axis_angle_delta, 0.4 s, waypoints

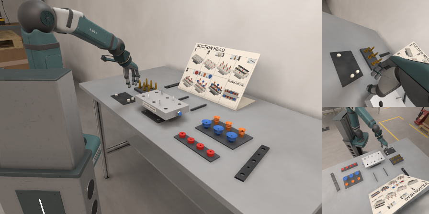R 453 -187 121, 0 0 -100, 89 -45 0, 25, tips 15 27 124, 23 67 125, 6 67 125. Base. Camera -639 -385 511, 90 4 -43, 4 -100 -1

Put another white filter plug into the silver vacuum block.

position: 11.3 11.1 -5.8; rotation: 0.01 -0.03 1.00 16.6; gripper: 2.6; thumb: 0.0 0.0 0.0; index: 0.0 0.0 0.0; middle: 0.0 0.0 0.0
base: 0.0 0.0 0.0
